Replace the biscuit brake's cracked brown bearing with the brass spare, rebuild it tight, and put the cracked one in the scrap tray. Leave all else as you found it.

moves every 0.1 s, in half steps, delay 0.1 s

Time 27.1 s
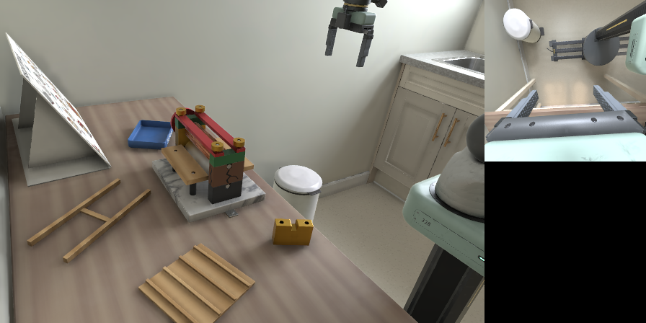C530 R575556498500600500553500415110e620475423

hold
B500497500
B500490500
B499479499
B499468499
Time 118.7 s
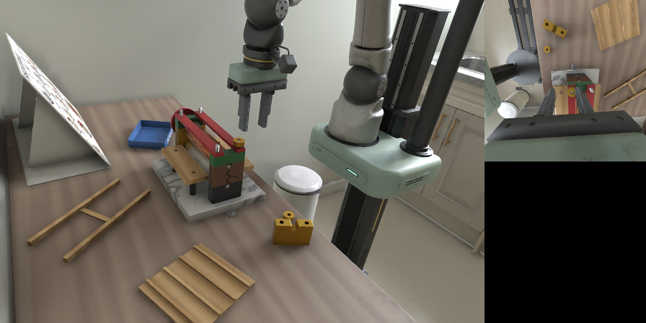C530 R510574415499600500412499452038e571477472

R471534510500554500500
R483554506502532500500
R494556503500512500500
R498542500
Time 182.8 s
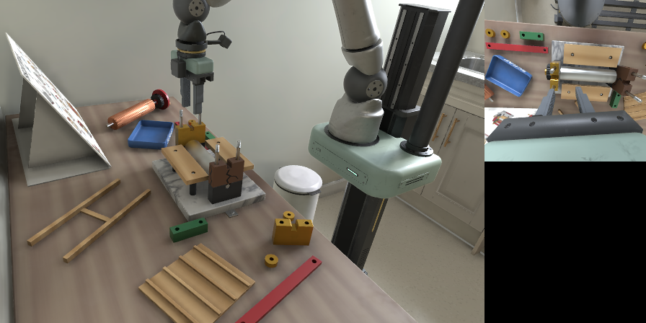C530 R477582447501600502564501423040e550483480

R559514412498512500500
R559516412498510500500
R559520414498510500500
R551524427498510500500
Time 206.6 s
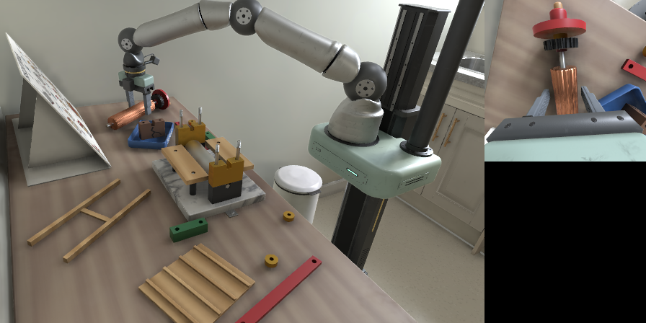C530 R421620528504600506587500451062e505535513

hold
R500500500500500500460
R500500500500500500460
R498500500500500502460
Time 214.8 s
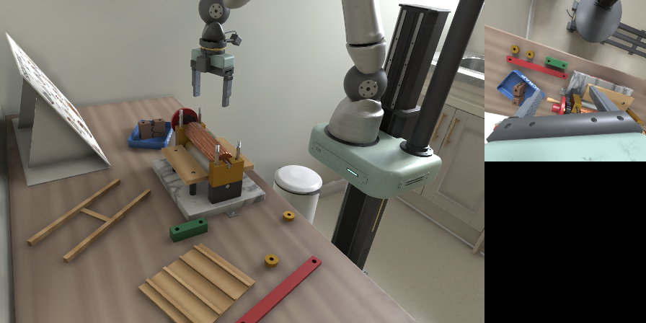C530 R484588481500600499576500436094e559479493

R504592548500546500500
R502592532500530500500
R500578516502516500500e451524512
R501556506500506502500
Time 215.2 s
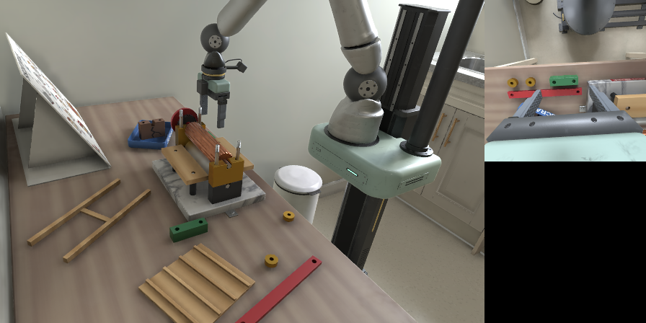C530 R485608490501600500553500415094e549483495

R500536502500502502500
R500520500
R500508500
hold
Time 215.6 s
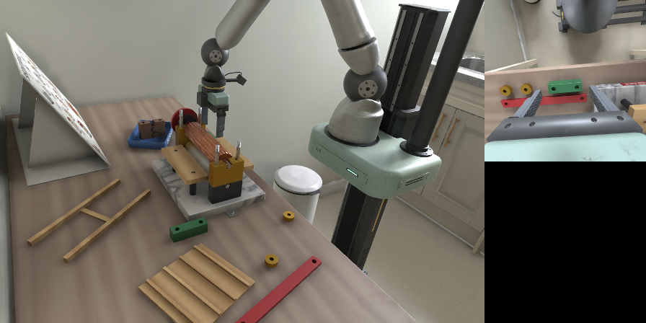C530 R485615491500600500552500414094e543486496

hold
hold
R500512500
R500524500
R500534500
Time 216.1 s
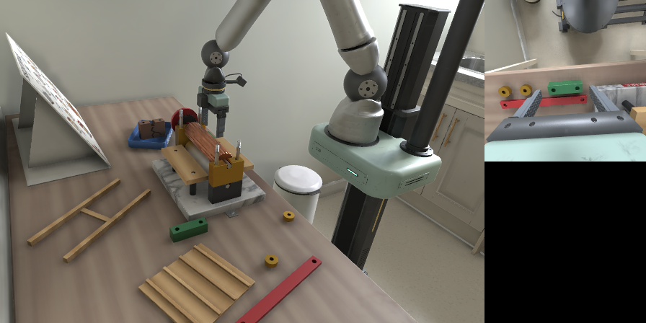C530 R485617491500600500552500414094e542487496

R500536500
R500528500
R500516500
R500506500
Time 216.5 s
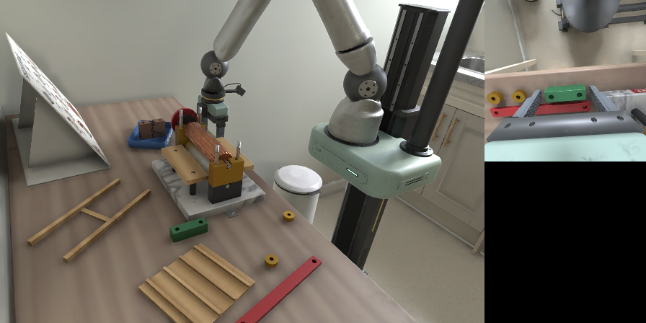C530 R485623491500600500552500414094e537490496

R500502500
R500500500500500500460
R500500500500500500460
R500500500500500500460
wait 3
R500500500500500500460
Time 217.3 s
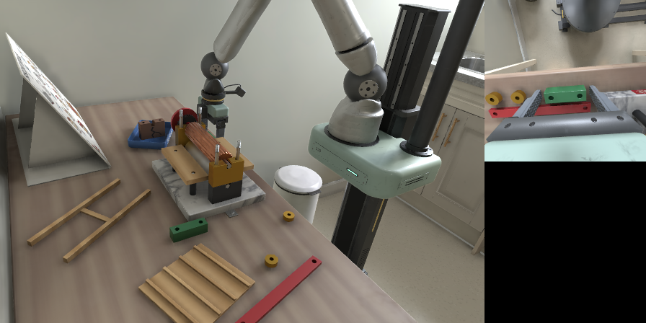C530 R485624491500600500552500414085e536491496

R500500500500500500490
R500500500500500500490
R500500500500500500490
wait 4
R500484500
R500464500
R500436498500496500500
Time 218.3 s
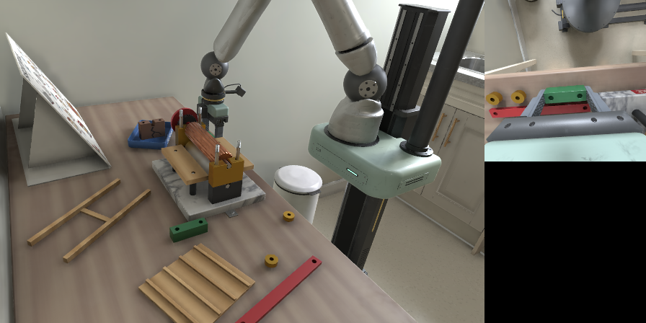C530 R485623491500600500552500414075e537490496

R497412494500490500500
R496396486500482500500
R493394479500474500500
R488398469500458500500
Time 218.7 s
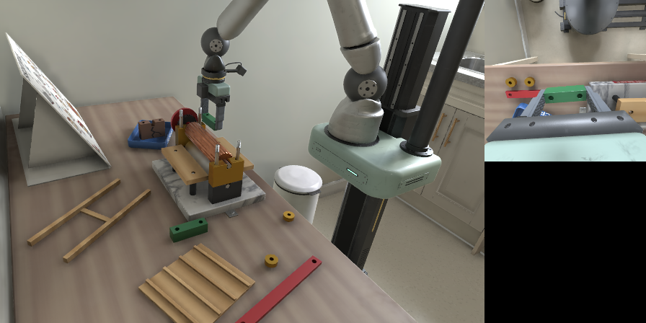C530 R485605489499600500558501419075e549483496

R485404460500444498500
R481418446500430498500
R478434436500418500500
R477454434500412502500
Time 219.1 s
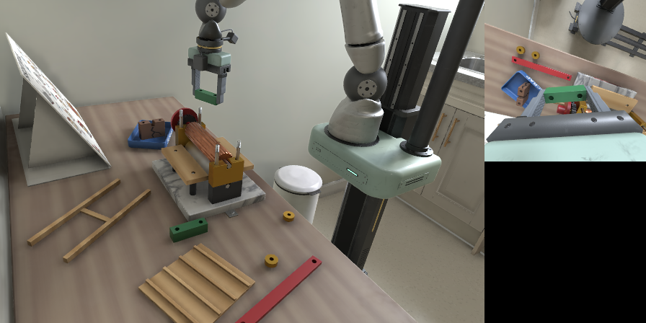C530 R481584480500600500586500449075e558479494

R477472434500410500500
R477490434500412500500
R476500439500418500500
R484508452500436500500
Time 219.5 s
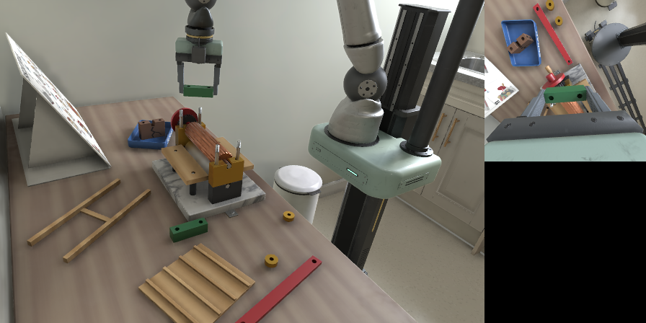C530 R476577466500600500599500515075e554481493

R488514467500454502500
R493514481500474502500
R497510490500488500500
hold
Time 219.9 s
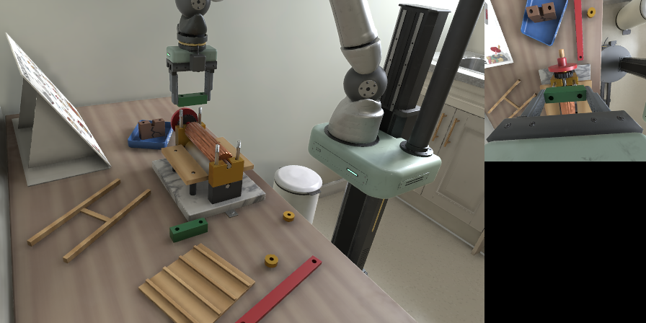C530 R474580458499600501587500550075e548483492

R500500500
hold
hold
R500508500
R500518500
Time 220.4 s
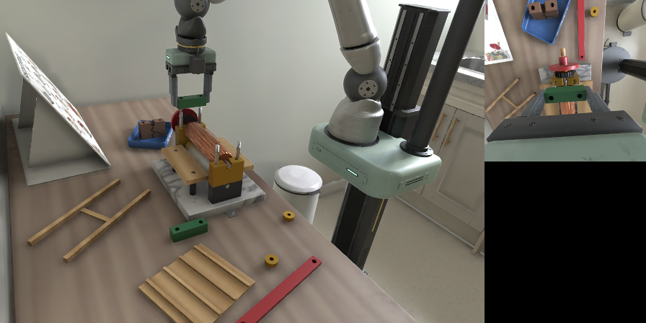C530 R473581457500600501586500551075e548484492

R498526500
R500528500
R502522500
R500512500
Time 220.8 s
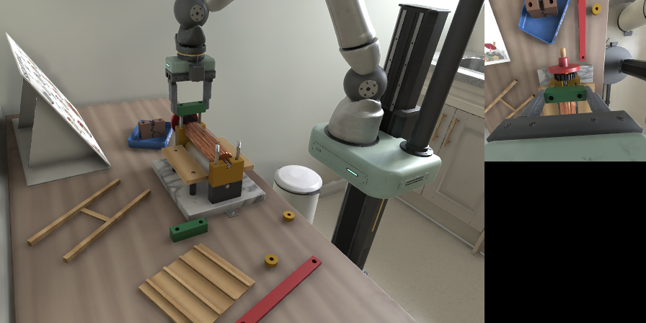C530 R473586457500600501586500551075e545485492

hold
R500500500
hold
hold
R500508500
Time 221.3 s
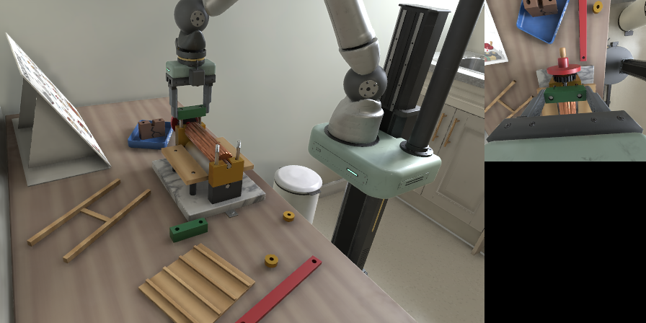C530 R473588457500600501586500551075e544485492

R500516500
R500522500
R500522500
R500518500
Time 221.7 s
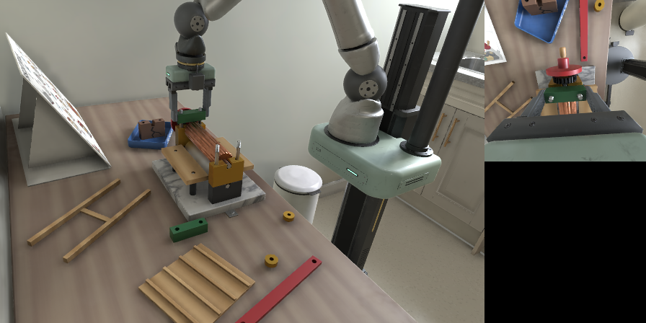C530 R473591457500600501586500551075e543486492

R500510500
hold
hold
R500500502500500500519
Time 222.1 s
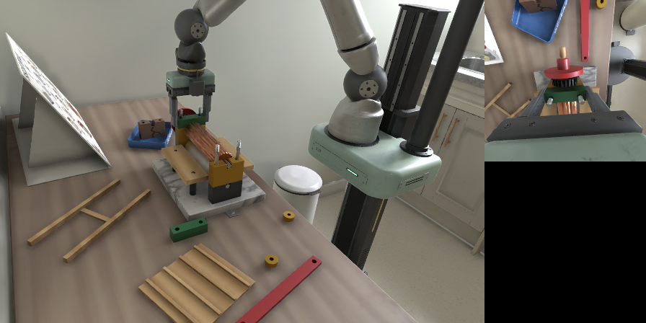C530 R473594457500600501586500551075e542487492

hold
R500500500
hold
R500498500
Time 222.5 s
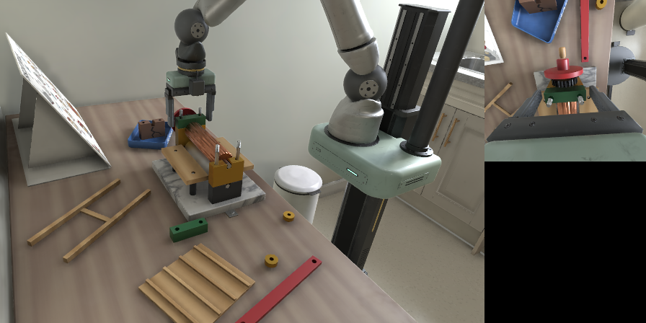C530 R473594457499600501586500551094e542487492

R500486500
R500472500
R501458496
R502448488
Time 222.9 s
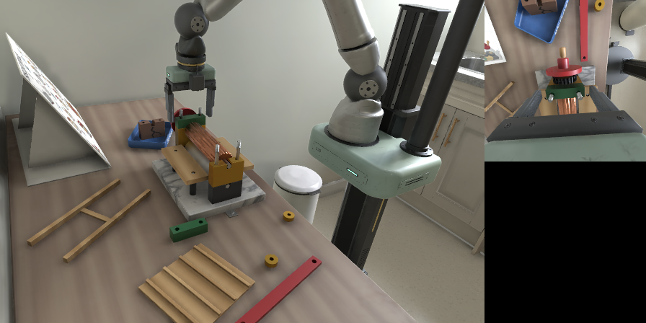C530 R473590457499600501586500551094e543486492

R505446459
R509452430e504498485
R511460412e495502478
R512468404
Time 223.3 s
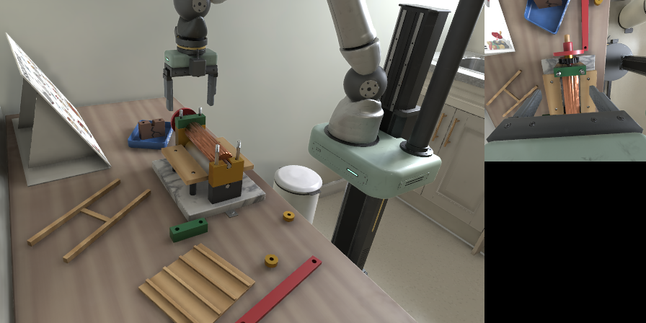C530 R475579446499600501586500551094e546484490

R513476398
R515486395
R513496396
R513506396
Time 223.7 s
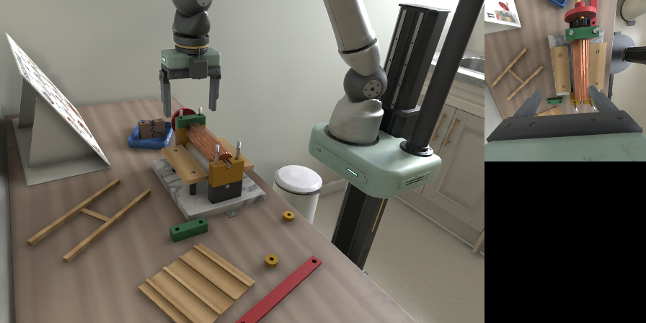C530 R478574423499600501586500551094e543486481

R513520398498500500500
R514532401
R511550410
R508568422
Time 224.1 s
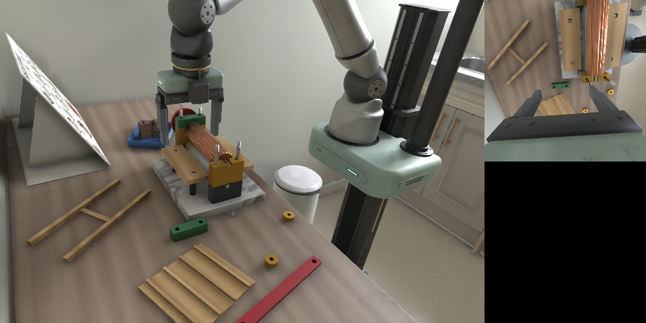C530 R481579401500600500586500551094e537493470

R506584439
R506592455
R504596471
R502594486
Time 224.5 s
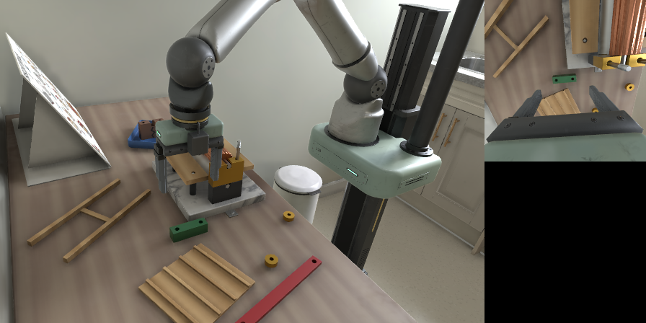C530 R482598389500600500586500551094e530503459

R501576494
R500554498
R500534502
R500520502
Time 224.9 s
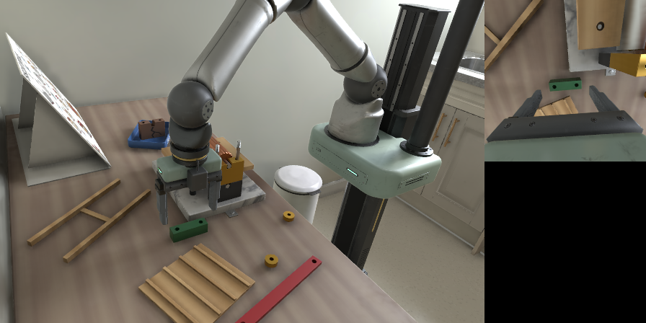C530 R482613387499600500586500551094e525510454

hold
hold
hold
R500512500
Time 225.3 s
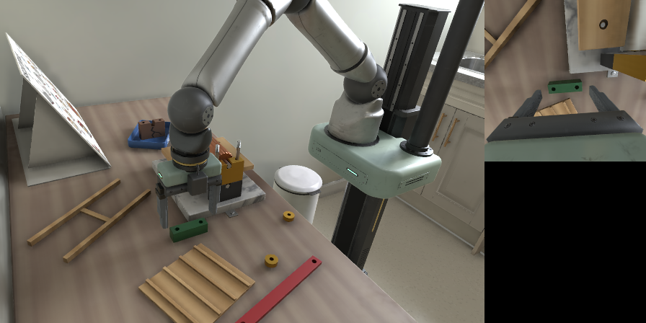C530 R482615388499600500586500551094e525511454

R500526500
R500534500
R500534500
R500528500
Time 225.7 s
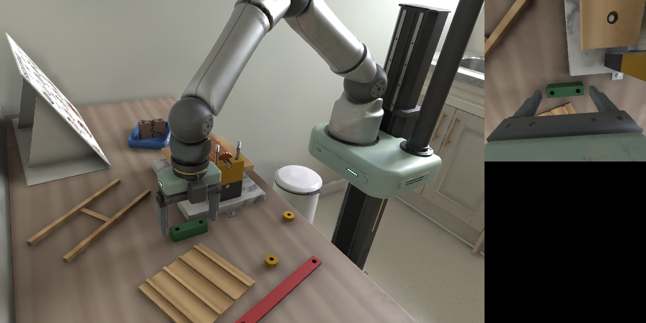C530 R482621388500600500586500551094e524513453

R500516500
R500506500
hold
R500500500500500500460
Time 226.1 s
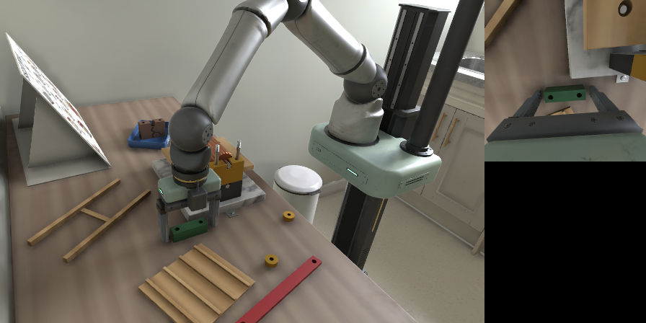C530 R482624388499600500586500551094e523515451

R500500500500500498460
R500500500500500498460
R500500500500500500490
R500502500500500500490
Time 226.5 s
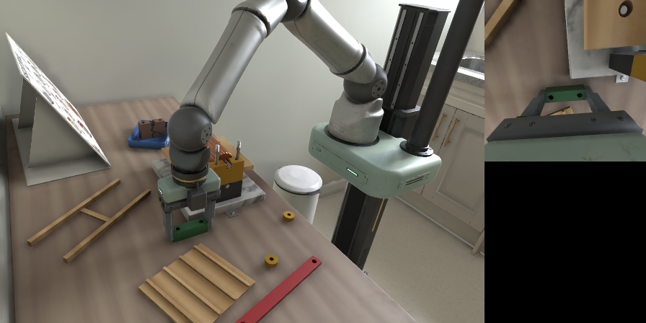C530 R482624388500600500586500551075e522515452

R500500500500500500490
hold
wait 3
R500486500
R500468500
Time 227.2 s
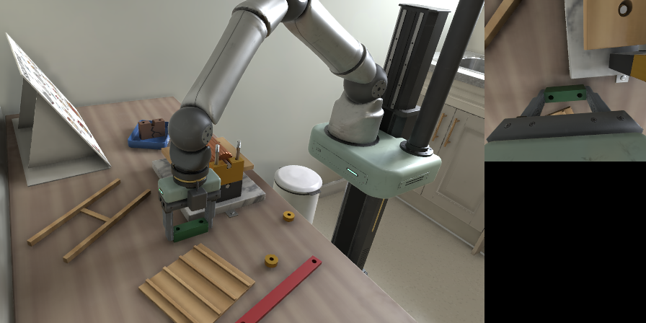C530 R482624388500600500586500551075e523515452

R500438502
R503412506
R505398509
R510396513
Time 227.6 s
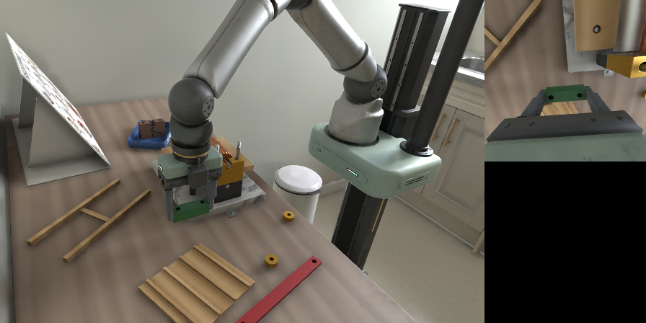C530 R483609388500600500586500551075e526509455

R515400522
R520402534
R530410547
R538424558
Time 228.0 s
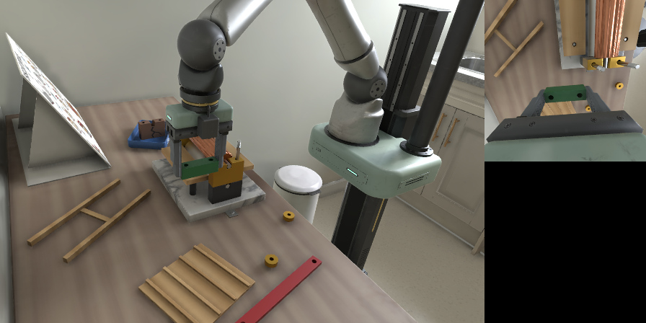C530 R486587394500600500586500551075e534497462

R545448569
R548474575
R538496564
R528512543
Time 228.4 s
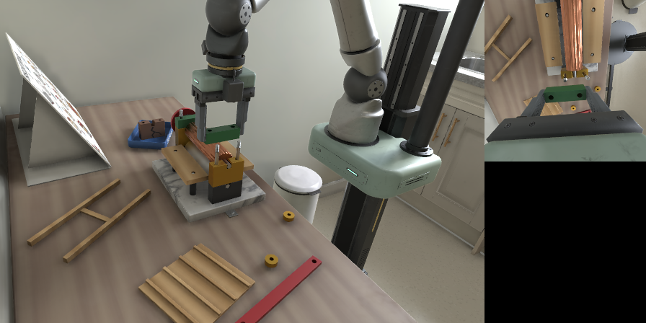C530 R496577409500600500586501551075e548485474

R515516522
R505512511
hold
hold
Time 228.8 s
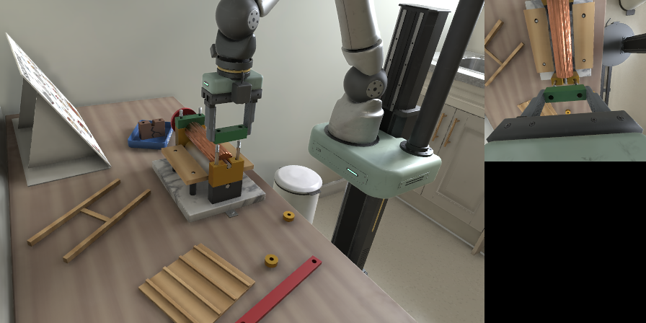C530 R499580414500600500586500551075e552483477

hold
hold
R500510500
R502520500e488506502
R500526500
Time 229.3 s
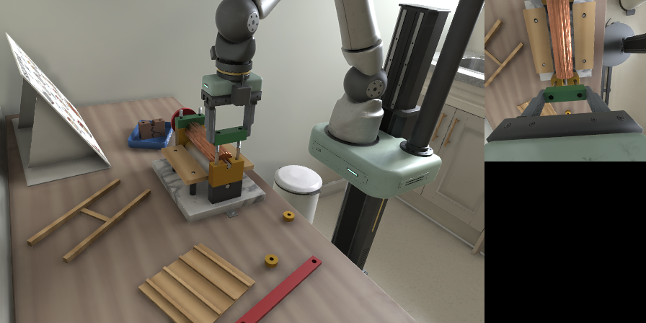C530 R499582414500600500586500551075e551483477

R500526500
R500520500
R500512500
hold
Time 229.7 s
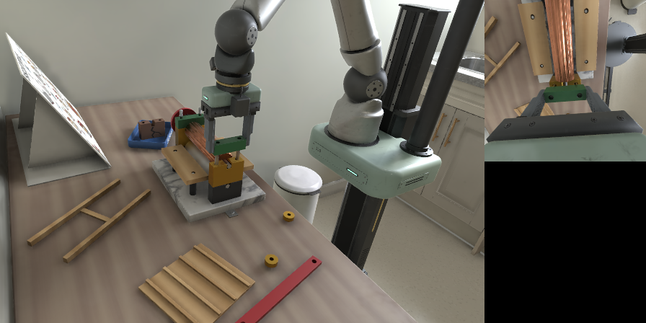C530 R499587414500600500586500551075e548484476

hold
R500500500
hold
hold
hold
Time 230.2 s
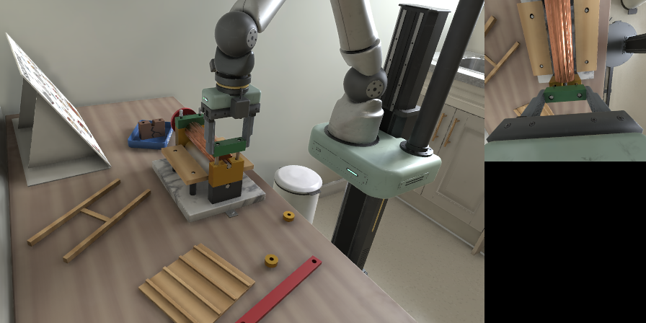C530 R499588414500600500586500551075e548485476

R500506500
R500516500
R500522500
R502522500
R500516500
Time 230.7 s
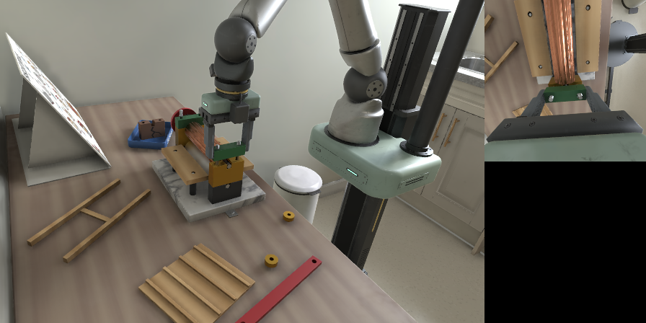C530 R499591414500600500586500551075e547486475

R500510500
R500504500
hold
hold
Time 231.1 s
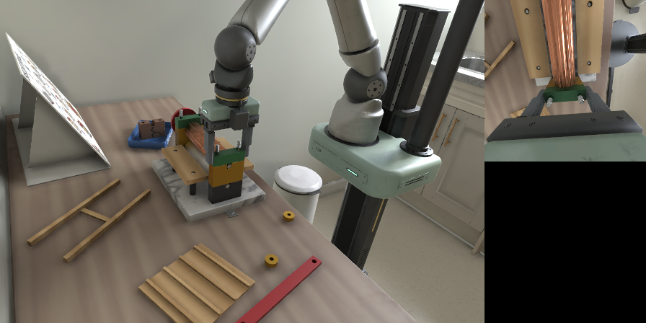C530 R499594414500600500586500551075e545486475

R500500500500500500519
hold
hold
hold
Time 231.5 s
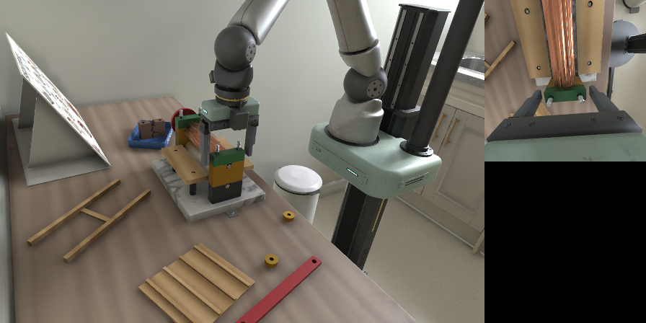C530 R499594414500600500586500551094e545486475

R500492500
R500478500
R500460500
R500444500
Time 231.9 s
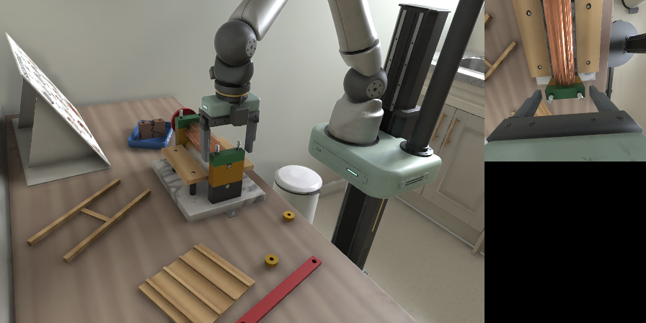C530 R499591414500600500586500551094e546486475

R502442500
R502452498
R508472485500510500500
R518494465500524500500
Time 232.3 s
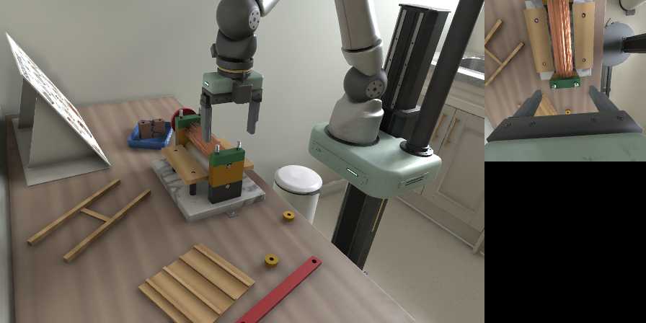C530 R499579413500600500586500550094e551483477

R527514442500536500460
R534530423500546500460
R541538414500554500460
R543540412500556500484
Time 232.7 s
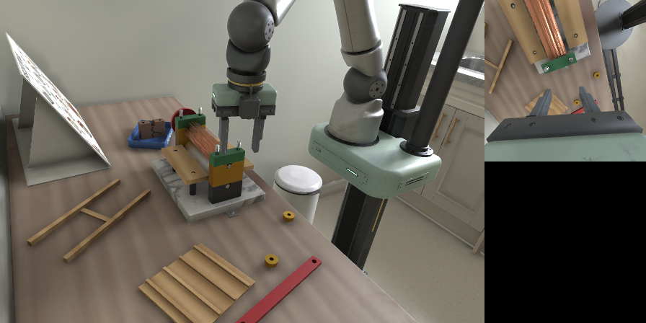C530 R506583399500600500597500522054e550485470

R543542412500556500500
R543544412500556500500
R543544412498556500500
R541544412498556500500
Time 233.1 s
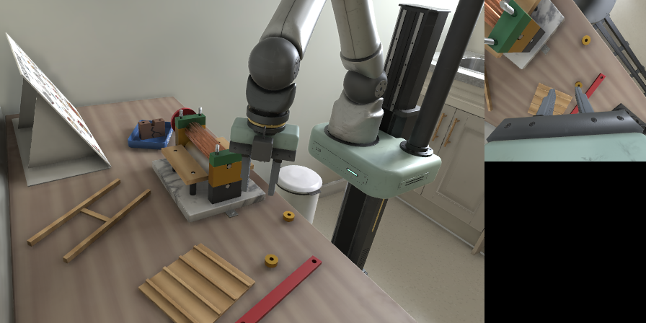C530 R516593380500600501598500479038e548491455

R539542412500554500500
R540542416500552500500
R535536429498544500500
R526528448498534500500
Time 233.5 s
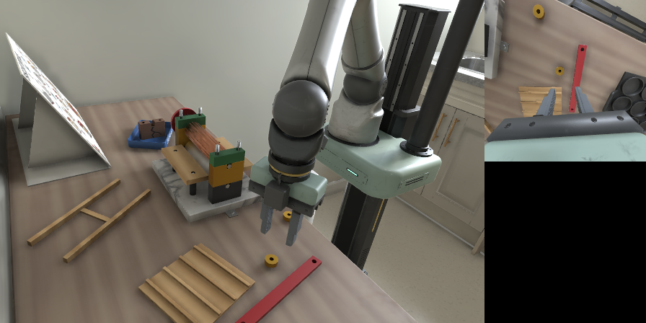C530 R525602361500600501582500443038e550500438

R516518466500522500500
R509510479500512500500
R505504491498506500500
hold
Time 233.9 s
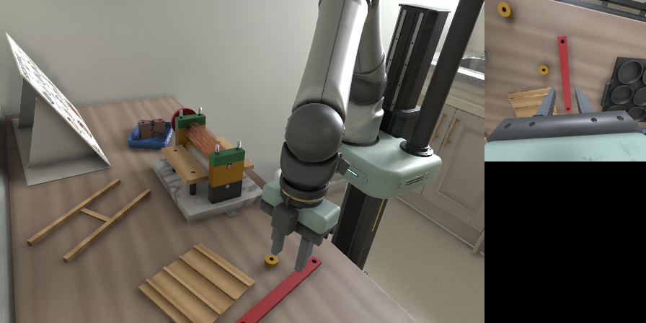C530 R528606354500600500572500431038e552505431

R500500500
hold
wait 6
R500516500
R500534500
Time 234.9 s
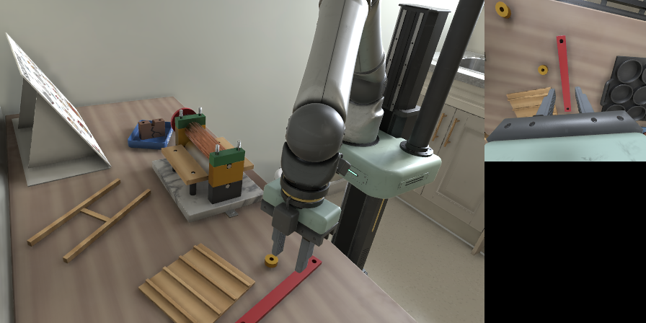C530 R528606354500600500572500431038e552505431

R498552500
R498564500
R500564500
R502554500e486526486
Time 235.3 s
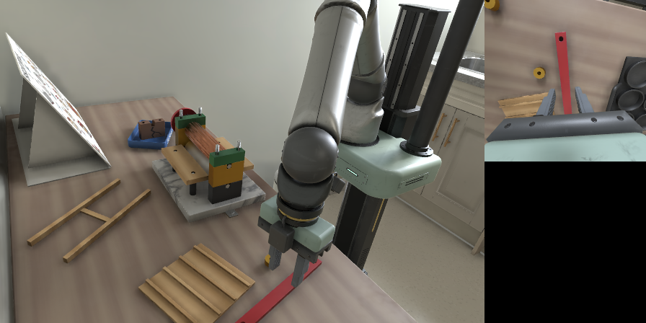C530 R528616354500600500572500431038e551510428

R500536500
R498520500
R500510500
hold
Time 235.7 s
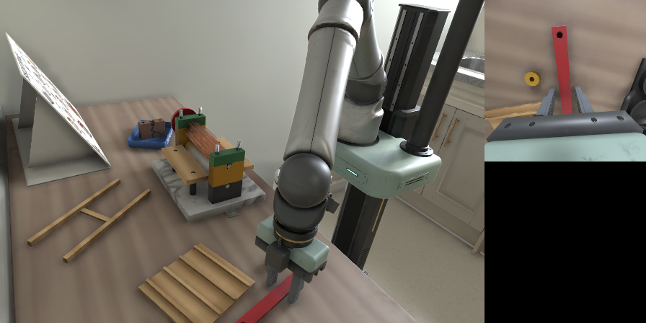C530 R528625354500600500572500431038e548514425

hold
R500498502500500500462
hold
hold
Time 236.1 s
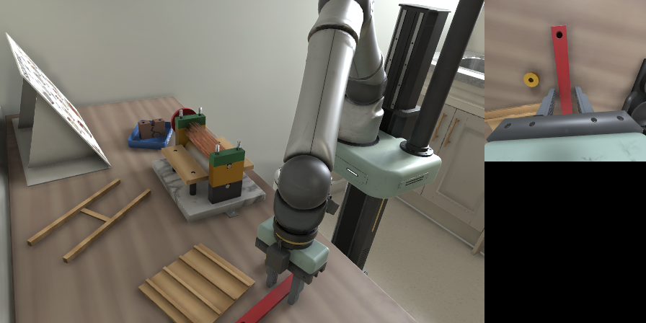C530 R528625354500600500572500431033e548514425

hold
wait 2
R500484500
R498466500
R497436504500498500500
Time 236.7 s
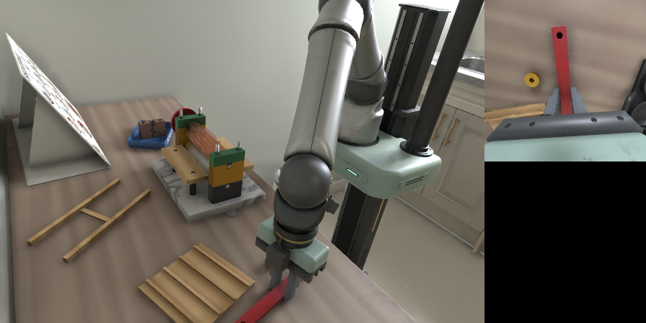C530 R528624354500600500572500431021e549513426

R492412513500494500500
R485402526500486500500
R477404539500480500500
R468412552500476500500
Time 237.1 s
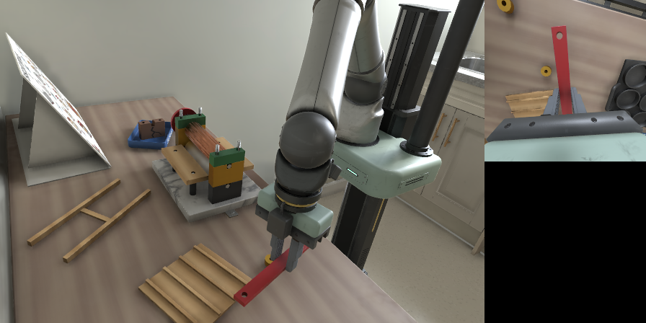C530 R526607357500600500576500435021e550505433

R462422563502470500500
R455434572502466500500
R454444579500462500500
R450452585500460500500
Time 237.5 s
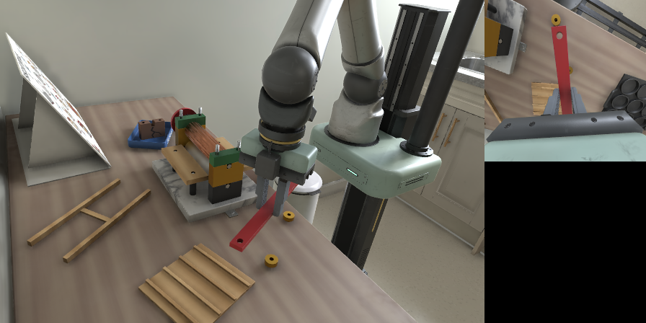C530 R518590371500600500589500454021e550494447

R448460585500460500500
R445470588500458500500
R445476590502456500500
R445482592502456500500
